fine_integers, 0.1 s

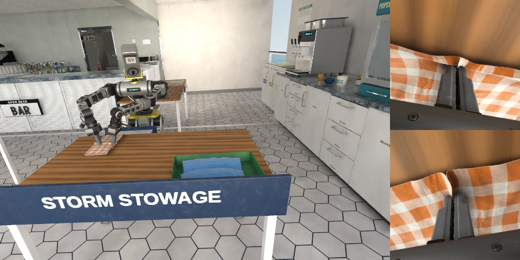R 577 -138 815, 1 16 -99, -100 2 0, 2. L 582 -40 816, 0 -30 -96, 100 -2 1, 2. Base. Camera 1818 557 1377, -93 -4 -38, -2 100 -6
57698,-13774,81487,-21182,21520,1651,175,58201,-4013,81578,20818,20344,-3085,178,0,0,0

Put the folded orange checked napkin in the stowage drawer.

57716,-13703,81088,-21194,21550,1653,0,58253,-3808,81629,20831,20384,-3111,0,2,-1,0
